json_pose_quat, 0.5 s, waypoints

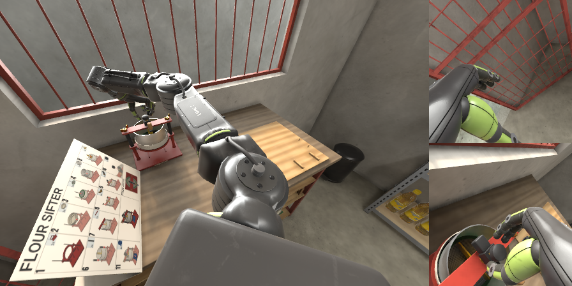R 545 -570 253, 0 -1 -100, -34 -94 1, 37, tips 15 20 124, 24 72 126, 6 73 125, -10 41 61, -22 39 55. L 375 344 415, 1 0 -100, -98 -17 -1, 96, tips 15 12 123, 21 -106 124, 4 -106 125, -13 -107 122, -28 -104 102. Base. Head -72 42. Camera 49 -80 640, 23 -71 -67, -95 -31 0
{"right": {"position": [0.545, -0.570, 0.253], "rotation": [0.004, 0.985, -0.170, 0.003], "gripper": 0.037, "thumb": [0.015, 0.020, 0.124], "index": [0.024, 0.072, 0.126], "middle": [0.006, 0.073, 0.125], "ring": [-0.010, 0.041, 0.061], "little": [-0.022, 0.039, 0.055]}, "left": {"position": [0.375, 0.344, 0.415], "rotation": [0.003, -0.766, 0.642, -0.005], "gripper": 0.096, "thumb": [0.015, 0.012, 0.123], "index": [0.021, -0.106, 0.124], "middle": [0.004, -0.106, 0.125], "ring": [-0.013, -0.107, 0.122], "little": [-0.028, -0.104, 0.102]}, "base": [0.000, 0.000, 0.000], "head": [-1.257, 0.732]}

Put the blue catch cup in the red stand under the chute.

{"right": {"position": [0.531, -0.566, 0.272], "rotation": [0.004, 0.997, -0.081, 0.002], "thumb": [0.015, 0.021, 0.124], "index": [0.024, 0.072, 0.125], "ring": [-0.010, 0.042, 0.064], "little": [-0.022, 0.039, 0.059]}, "left": {"position": [0.375, 0.344, 0.416], "rotation": [0.003, -0.766, 0.642, -0.006]}, "head": [-1.254, 0.732]}
